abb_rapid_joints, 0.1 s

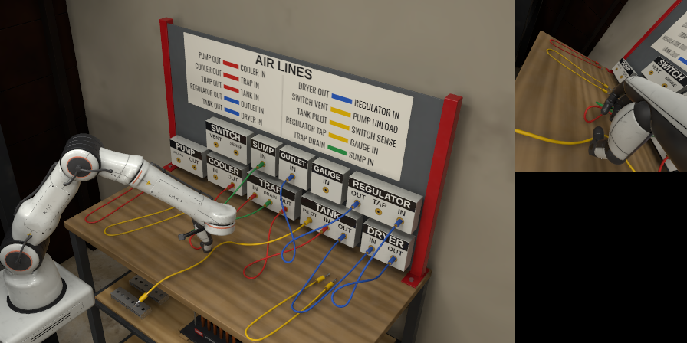R joints 47 30 98 -102 -91 76, 529 -240 76, 16 18 -97, 49 84 24, 17, tips 24 40 155, 25 94 157, 9 62 105, -14 57 94, -30 55 85. Torso joints 439. Base. Camera -499 -1284 1251, 67 53 -53, 62 -78 0
MoveAbsJ [47.2,29.7,97.8,-102.0,-91.4,75.8], vmax, fine, tool0;
g_MoveTo 16.7;
Set_thumb [24.3,39.8,154.8];
Set_index [24.7,94.0,156.6];
Set_middle [8.6,61.6,105.0];
Set_ring [-14.0,56.9,93.7];
Set_little [-30.4,55.4,84.7];
Set_torso [438.6];
Set_base [0.0,0.0,0.0];

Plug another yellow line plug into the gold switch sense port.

MoveAbsJ [46.7,31.5,95.8,-108.4,-98.4,84.3], vmax, fine, tool0;
g_MoveTo 16.4;
Set_thumb [24.3,39.6,154.9];
Set_middle [8.6,61.7,105.2];
Set_ring [-14.0,56.9,93.8];
Set_little [-30.2,55.5,84.5];
